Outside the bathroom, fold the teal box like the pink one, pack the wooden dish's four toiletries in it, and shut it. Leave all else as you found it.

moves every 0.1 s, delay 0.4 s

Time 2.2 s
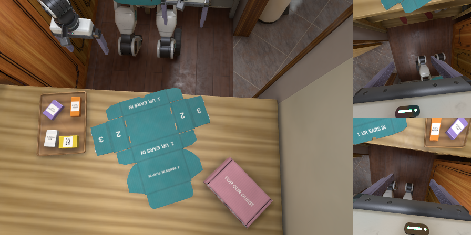C577 R411709367500600500400500508128e358653419 L504700391500600500400500507128e563646436

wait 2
L500501498499500500500
L501502495498500499500
L501503492497500498500
L501504489496500497500
L502505486495501496500
L503505483493501496500
L503505479491501496500
L502505476490502495500
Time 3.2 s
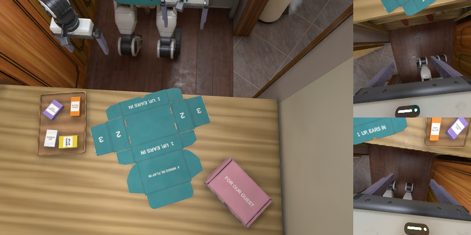C577 R411709367500600500400500508128e358653419 L504701388503600496400503507128e562646435

L501505474489503494500e495501492
L501504472488503494500e495502491
L500503469487504494500e494501491
L498501466486505493500e493501491
L495500465484507493500e492501490
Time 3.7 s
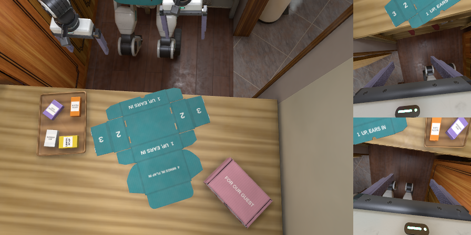C577 R411709367500600500400500508128e358653419 L506704377510598481401512509128e560645433

L492498464483508493500e492501490
L488495463483510493500e491501489
L483493463483512493500e491503489
L478491465482513493500e490503488
L472489467481515493500e490504488
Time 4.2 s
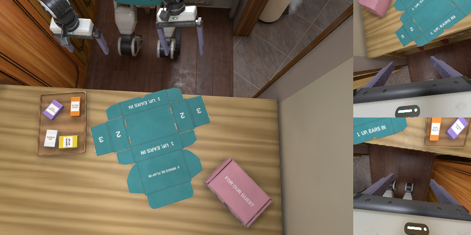C577 R411709367500600500400500508128e358653419 L504705359519587455405528513128e557646428

L465487470480517493500e490504487
L458486474480519494500
L449485478481522494500
L440484482481527493500
L431483487482533491500
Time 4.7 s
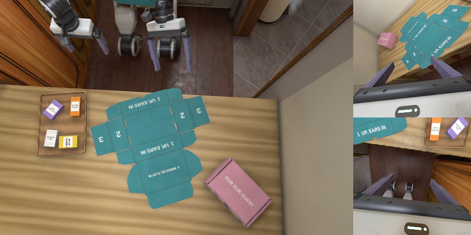C577 R411709367500600500400500508128e358653419 L490700339513562422416548524128e550648420

L433483492483536489500
L443482495485535487500
L456483497485532486500
L464482500484531486500
L469483504482530485500e510510501
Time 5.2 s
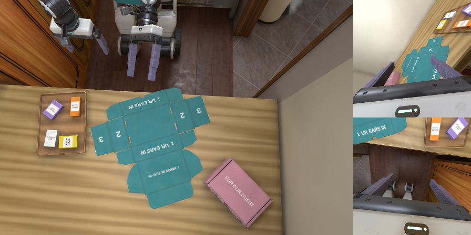C577 R411709367500600500400500508128e358653419 L457691330473533410444571543128e545652413

L474484508479529485500e510511500
L479486512478529486500e510510500
L483488517476529486500e509509500
L489492520475528486500
L494497523474527487500e508510501
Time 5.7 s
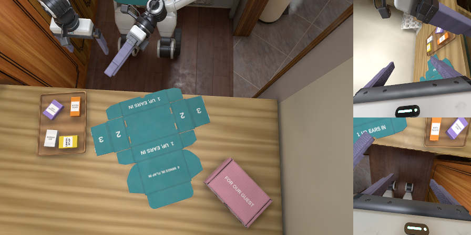C577 R411709367500600500400500508128e358653419 L437682332433521429492593535128e548655413

L499499526473527488500
L503502529472527489500
L507506533470528489500e506508500
L509511538466530488500
L509516545459533485500
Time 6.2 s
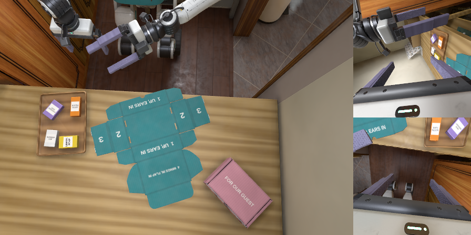C577 R411709367500600500400500508128e358653419 L431679343408515463523596482128e552660414

L508522547454535483500
L509525541452534483500
L511527532454532483500e495500496
L515527522457531484500e495500496
L519527512461530484500e495500496
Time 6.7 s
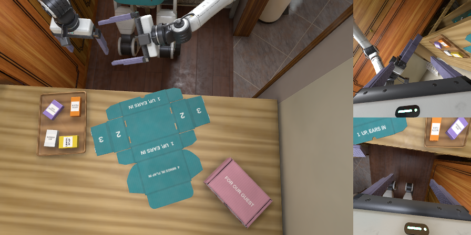C577 R411709367500600500400500508128e358653419 L436686365405530505512551415128e555663413

L522525504463528484500e495500496
L524523498465527484500e496500497
L526519492468525484500e496500497
L527515487471523483500e495499497
L528510483473522483500e495499497
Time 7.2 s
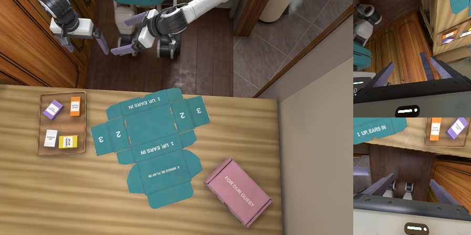C577 R411709367500600500400500508128e358653419 L445700375427566515461477411128e553663412

L527506480476520484500e496499498
L527503479478518484500e497499498
L526500479480516484500e497500498
L524496480483514485500e497500498
L522494481485512486500e497500498
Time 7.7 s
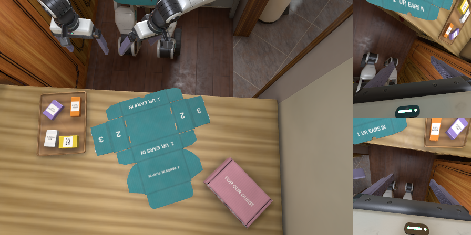C577 R411709367500600500400500508128e358653419 L460708367454589499420458457128e551663411

L521493482486510487500e498499499
L519493484488509488500e498500499
L517492486490507489500e498500499
L515492488492506490500e498500499
L513493490493505492500e499499499
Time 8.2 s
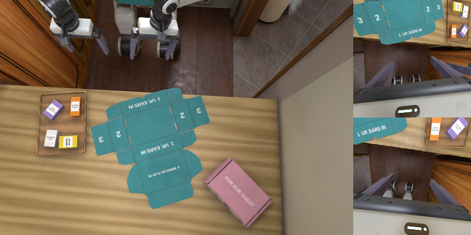C577 R411709367500600500400500508128e358653419 L473706356477595478404474492128e550663410

L510494492494504493500e499500499
L508495494496503495500
L505496496497502497500
L503497497498500498500
hold
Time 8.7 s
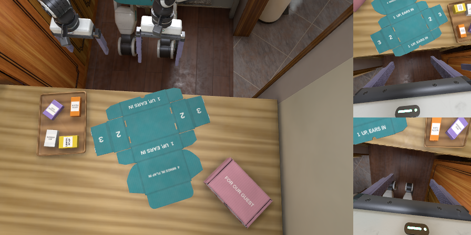C577 R411709367500600500400500508128e358653419 L481701350490593465401491506128e549663409

hold
hold
B500500501
B501500508
B503500522
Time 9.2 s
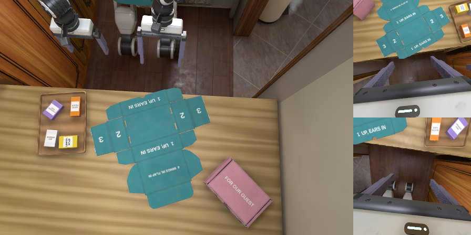C577 R411709367500600500400500508128e358653419 L482700349492592463400495507128e549663409

L501500500 B506500538
R502500500 L502501500 B508500551
L502501500 B510501560
R501500500 B511501567
B511501570
L500500501 B510500569
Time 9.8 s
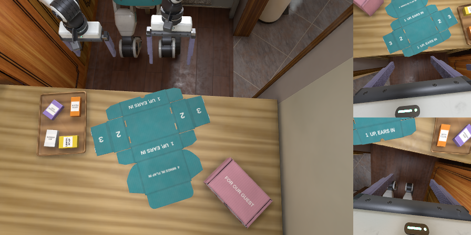C577 R421709362500600500400500499128e363653412 L493700350496592462400495499128e553663414

R500500500 L500499501 B509500563
B508501555
B507501543
L499500500 B505500529
R498500500 L498500499 B502500513
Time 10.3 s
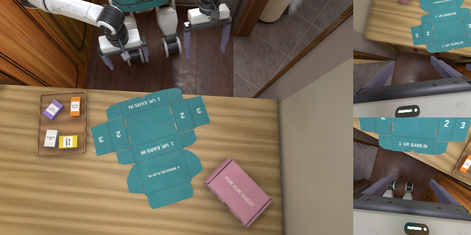C577 R454709353500600500403500474128e385653387 L527700360505592462404495474128e569663437

B507500502
B519500499
B535500499
B547500500
B554500501
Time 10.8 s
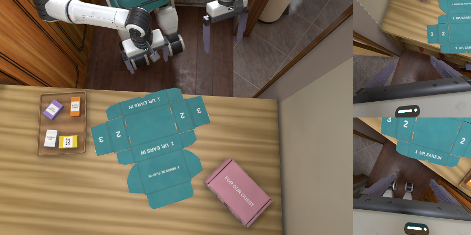C577 R470709351500600500407500463128e400653375 L542700367509592463407495463128e575663450

B555500501
B550500500
B539500500
L499499501 B524500500
B509500499
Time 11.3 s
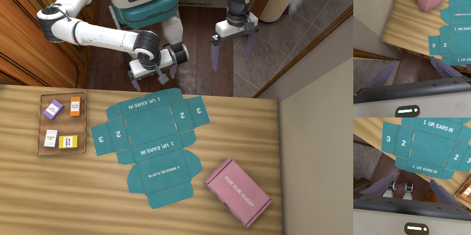C577 R478709331500600500407500463128e406653358 L550700346510592463407495463128e582663433

B503500489
B504500472
R499500499 L499500498 B509499455
R498501498 L499501498501501500500 B514499443
L499500499 B516499438
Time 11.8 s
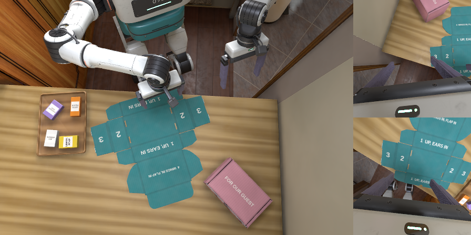C577 R482709316500600500407500464128e412653341 L554700331509592463407495464128e588663414

L499501499500500500500 B515500439
L499500500 B512500447
B509500461
L502499501 B505499479
hold
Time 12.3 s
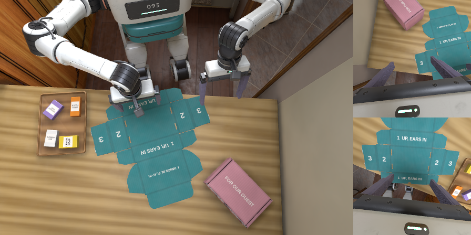C577 R460709310500600500402500482128e397653346 L533700310502593463402495482128e583663390

R502499501 L502500501
hold
hold
hold
hold
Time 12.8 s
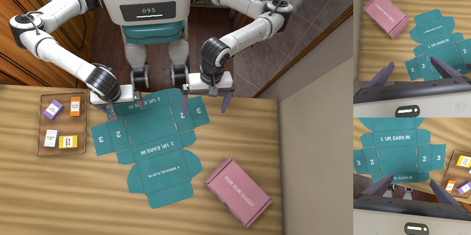C577 R448709308500600500400500492128e388653352 L521700302498593462400495492128e577663372

hold
R499509479495498498460 L493513490499497501460
R499518458489495495460 L485526479498494501460
R498522449487494494460 L482533474498493501460
R498520449487495494500 L482531475498493501460
R499520450486495494460 L483530476498493502460
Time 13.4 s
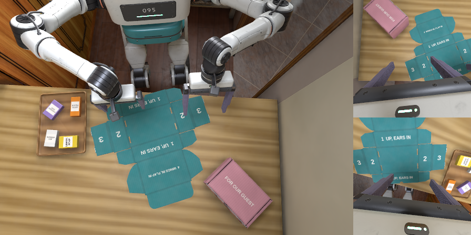C577 R448709307500600499400500491128e388653351 L521701301498592462401494491128e578663372

R499520450486494494460e494516495 L483531476497493502460
R499521451486495494460e495516495 L485531477497494501470
R499522455487495494474 L487531481498495501500
R499527468491496496500 L491531488499497501500
R500529482494498498500 L495529494499498501500
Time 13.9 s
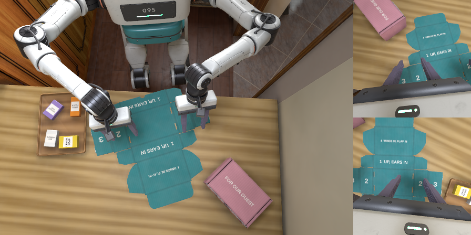C577 R447722278513596475403508478057e385664347 L511720286502591459403491477042e567670362

R501519492 L499518498
hold
hold
hold
R500508500 L500507500
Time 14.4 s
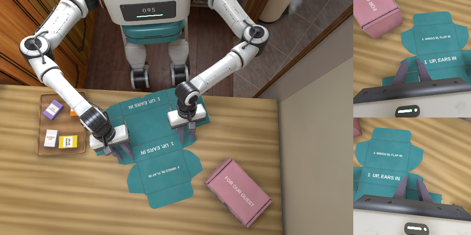C577 R447734263521590463405510472031e383672345 L507734281503590457405490471032e563676357

R500516500 L500515500
R500519500 L501519500
R500517502500501499500 L502517499500501500500
R501510508500506499500 L504510494500507500500
R502507516501512500500 L507506489500512500500
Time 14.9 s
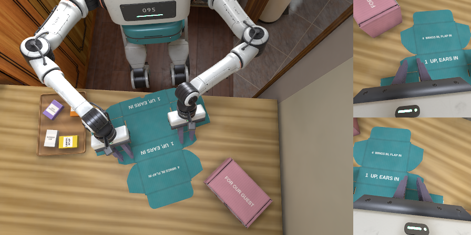C577 R447737263521590462405510472031e383673345 L506737281503590457405489472032e563677357

R503507520502515501500 L509506486500515500500
R503505521502515500500 L510505486500514500500
R499496514502509500500e499488504 L509496490500509500500
R493487506 L511486496
R478483499501501499500 L522483500
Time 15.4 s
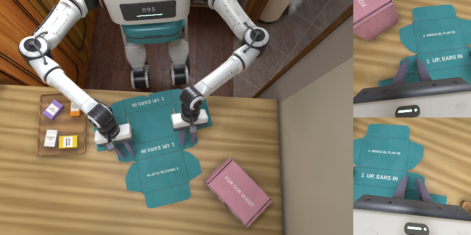C577 R447741268515590458401510486032e381673345 L509741277496590456401489486032e566681358

R467489498 L533489503
R476497498 L524496502
R492499500
hold
hold
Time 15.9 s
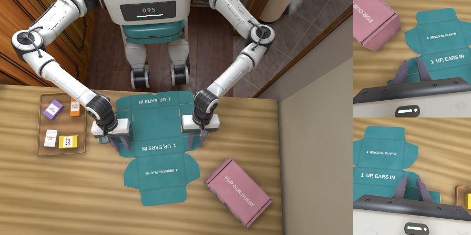C577 R439736271512590458401511495031e376669349 L519736275493590457401489494032e572680362

R500505498500499500500 L500505501
R500509497500498500500 L499509502500498500500
R500512496500498500500 L498512502
R500511496500498500500 L498511502500498500500
R500511497 L498511502500498500500
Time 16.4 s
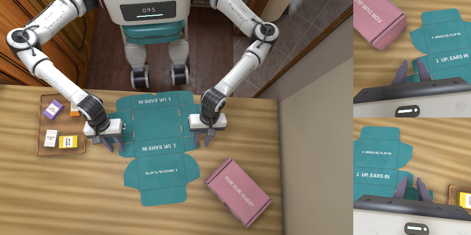C577 R437736271512590459401511494031e374669350 L521736275493590457401489494032e573680363

R500510497500498500500 L498510502500498500500
R500506498 L499507502
R500505498
hold
hold
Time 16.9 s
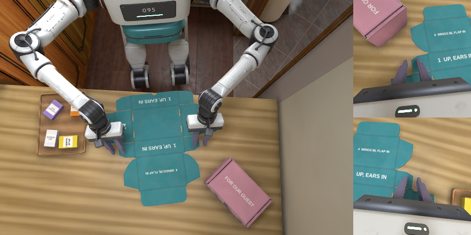C577 R437742269514590459401511491031e374672349 L520742277495590456401489491032e573682363

R504504499 L495504501
R509503499 L490503500
R513502499 L486502500
R514501500 L486501499
R509501500
R506500500 L495500499
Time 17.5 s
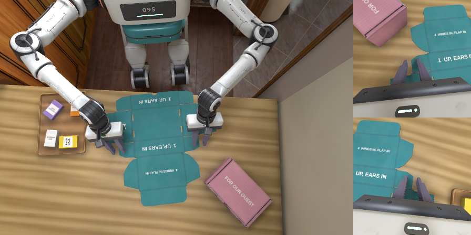C577 R437742269513590459401510490032e375673348 L520742277496589456401490490033e573683362

R506495500500499496500 L495495499500501504500
R506490500500499493500 L494490499500501507500
R507485501500499491500 L492486500499501509500
R510484502501500490500 L490484500498501510500
R514485502501500489500 L486485499498501511500
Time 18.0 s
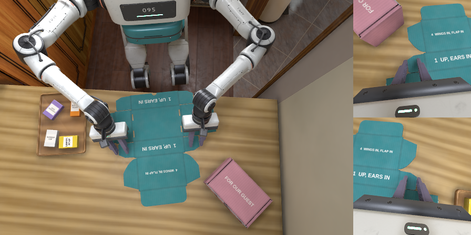C577 R440742269513590459401510491033e377672348 L517742277496590457401490489033e571682361

R520486503501499487500 L480486498499501512500
R527487504502498486500 L473487498499501514500
R533491504502498485507e499504500 L467491497499501516507e501504501
R538500505503499482500 L462500497499502518500
R537511505504499482500 L462510497500502518500
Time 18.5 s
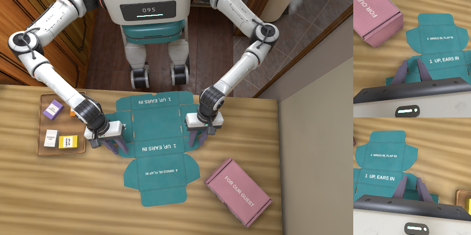C577 R442734269525588459403524492034e372673350 L515734276483588455403476489035e575682364

R531523504505499487500 L467523497502502514500
R524531503504499493500 L474531498503501508500
R521526500 L480528496
R516514503 L484514499
R509510502 L491510500
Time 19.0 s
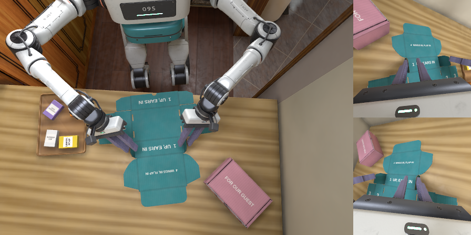C577 R457724271549577460414550490029e372676349 L500724275460577450413451492029e575685363

R503503500 L497503500
R501484500500500503500 L498484500500500497500
R501468501500500507500 L498468500501500493500
R499462502499500509500 L501461502501500491500
R493464503500500510500e511472503 L507464505502500491500
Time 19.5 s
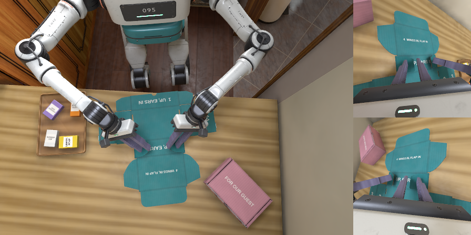C577 R465736271552577463415553491032e375680347 L492736274457577453415448491032e572690361

R478476507501499510500e500478507 L520476511503501491500
R464489511502498509500 L533489518504502492500
R457499513503499508500 L539498522505501492500
R459500512503499507500 L538501521505501493500
R474501508502499505500 L523502513503501496500
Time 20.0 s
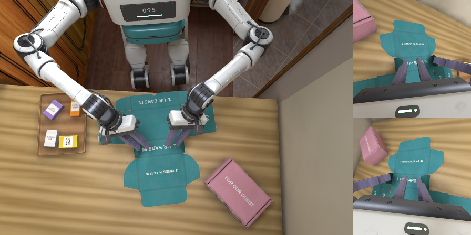C577 R463719273541583462409540491032e379668348 L494720276468583455409460491032e567677360

R491501503 L508501505
hold
hold
R484509509502499505540 L514509512503500496540
R466517519504499509540 L529517526506501492540
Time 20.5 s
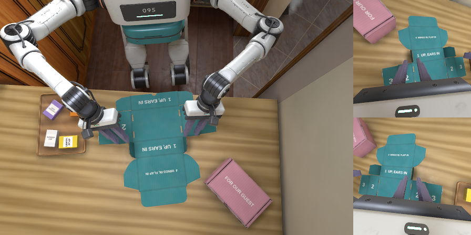C577 R445718278531589466405530490032e371667353 L510719285476589461405471490032e575676365

R459519523505499510540 L535520532507501491540e518498516
R460519523505499511540 L534520531507501490540
R464521521505499510527e486500511 L531521528507501491527
R470524518504499508500 L526524525506501493500
R482527511503499505500 L515527515504500495500
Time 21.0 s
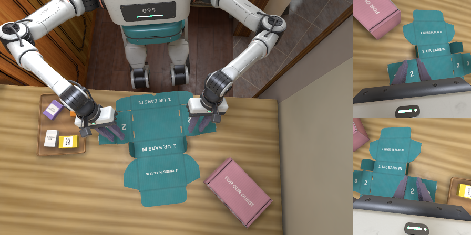C577 R436723284523593470403522490044e365667356 L518723292483593466403478490044e581676370

R493528504 L505528506502500498500
R499524501501500501500 L500524501
R502516501 L498516500
R507508501 L494507499
R510502500 L490503499
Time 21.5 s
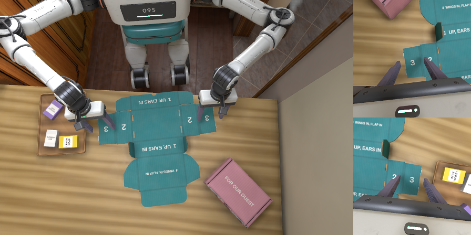C577 R421736292511597477401509489082e359670360 L531736304495597475401492489082e586679375

R513501501 L488501498
R512501501 L487501498
R508501501 L491501499
R506500500 L493500499
R506497500500500497500 L493497499500501503500
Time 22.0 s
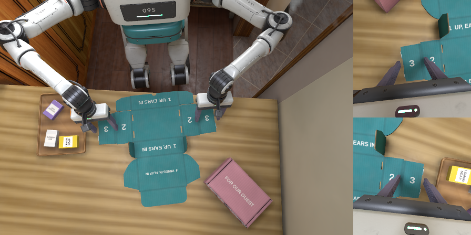C577 R423742293510597477401508490082e361671358 L529742304495597475401492489082e586681374

R506493501500500495500 L493493499499501505500
R507490501500499494500 L493490499499500506500
R507489501500499494500 L493490500499500506500
R508489500501499494500 L492489499499501507500
R509488501501500493500 L491488499499501507500
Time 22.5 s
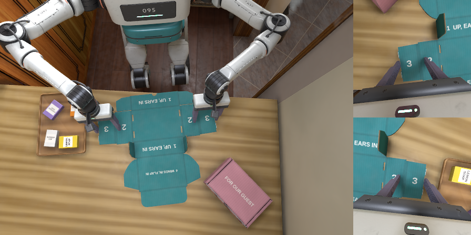C577 R424741293509597477401507491084e362671358 L527741303496597476401493489084e584681372

R511487501500500491500 L488487499499501508500
R515487502501499491500e496498504 L485487499499501509500
R520487503501499492500 L479487498499501509500
R527489503501499494507 L473489497499501507507
R532492504501499493500 L467491497499501507500
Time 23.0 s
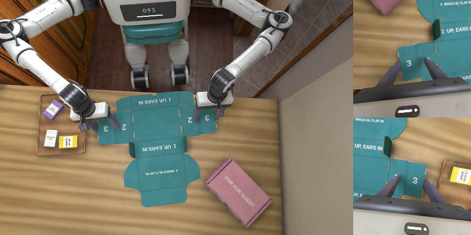C577 R425736293516596478401514491084e359671360 L527736303489596475402486489084e586680374

R533496504 L466496497
R524505503 L475505498
hold
R506514501502500495510
hold
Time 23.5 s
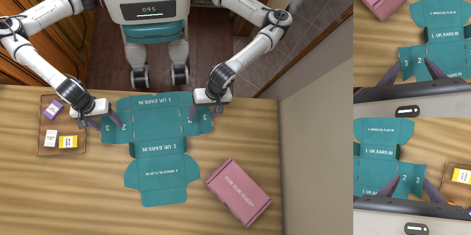C577 R433726294521595477402519490084e364666358 L519726303485595473402481489084e582676371

R505514501503499496489
hold
hold
L496515500502500505510
hold
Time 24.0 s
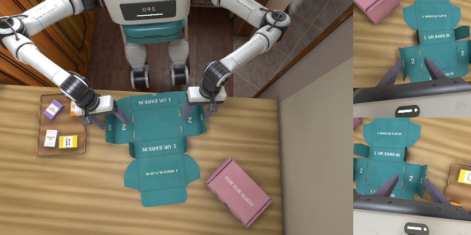C577 R436725294522595476403521490093e364666357 L515724302483595472403480490083e581676370

hold
L495516500
R502515500 L498515500
R490513498 L510512501502500504489
R476511496 L523510502
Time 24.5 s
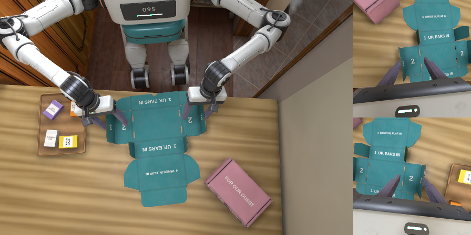C577 R436724294523595477403521490083e364666357 L515724302482594472403479490082e581676370

R468514495 L531512503e522508522
R468516496 L533514504
R483518499 L518518503
R501519500 L499520499
R513508501500500499500e505497496 L487509498500500500500
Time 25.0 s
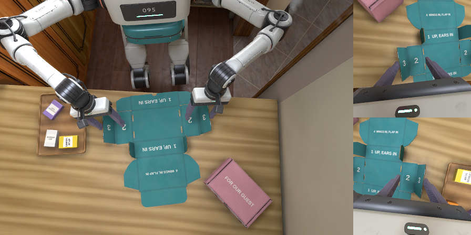C577 R429727293524595479403522490082e359670361 L522727303480595474403477490092e587679376

R519495502 L481494498
R520487502500500499500 L479487498499500501500
R521487502500500498500 L479487497500500502500
R521488502 L479488497
R519489503500500498500 L481489498500500502500
